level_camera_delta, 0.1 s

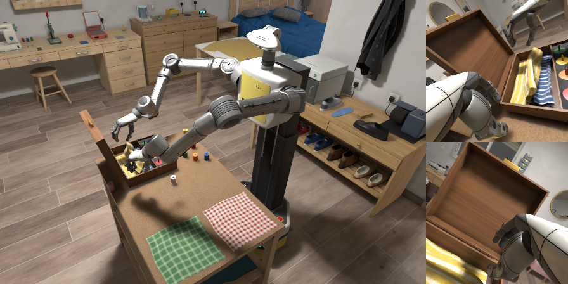R -476 910 1251, -25 93 -29, -78 -37 -51, 44, tips 14 20 134, 25 81 135, 6 81 135, -12 81 132. L -330 916 1016, -6 100 7, 96 7 -28, 44, tips 14 -21 134, 25 -81 135, 6 -81 136, -11 -82 131. Base. Camera 1054, 1 59 81, 100 -2 0

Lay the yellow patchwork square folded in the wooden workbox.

R503498501505500495501t500500500i500500500m500501500r500500500 L501496519502482497501t500500500i499499500m500499500r500499500
